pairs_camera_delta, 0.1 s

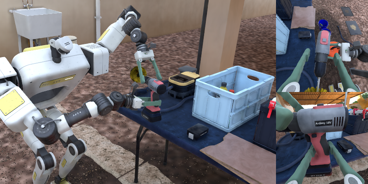R 94 51 1578, 84 2 55, 52 28 -81, 43. L 71 -69 1574, 26 95 -18, -88 16 -46, 90. Camera 849, 4 -91 -40

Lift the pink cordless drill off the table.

R: position x=-2 y=-4 z=-2 rotation rx=+0.6 ry=+0.0 rz=+0.2 grip=-10 | L: position x=-7 y=-31 z=+6 rotation rx=-0.9 ry=+0.2 rz=+0.0
